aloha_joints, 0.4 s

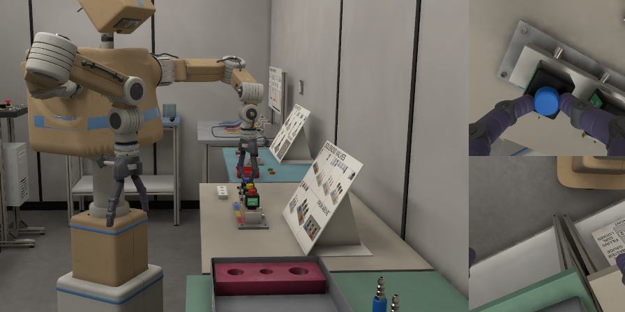R joints 110 47 -123 129 -67 -1 78, 298 -303 1017, 1 0 -100, 0 100 0, 126, tips 0 -74 146, 0 74 147. L joints 95 62 -115 114 -70 -6 -71, 313 391 967, 0 -1 -100, 86 -51 0, 19, tips 0 18 146, 0 -18 146. Torso joints 629. Base. Camera 1120 -1435 1426, -42 89 -19, 90 43 1
[1.655, 1.084, -2.001, 1.982, -1.223, -0.101, -1.238, 0.15, 0.000, 0.018, 0.146, 0.000, -0.018, 0.146, 1.918, 0.819, -2.147, 2.254, -1.178, -0.024, 1.364, 1.00, 0.000, -0.074, 0.146, 0.000, 0.074, 0.147, 0.629, 0.000, 0.000, 0.000]

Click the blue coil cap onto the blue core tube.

[1.659, 1.085, -1.999, 1.984, -1.227, -0.098, -1.237, 0.26, 0.000, 0.025, 0.146, 0.000, -0.025, 0.146, 1.918, 0.818, -2.147, 2.254, -1.178, -0.024, 1.364, 1.00, 0.000, -0.074, 0.146, 0.000, 0.074, 0.147, 0.629, 0.000, 0.000, 0.000]
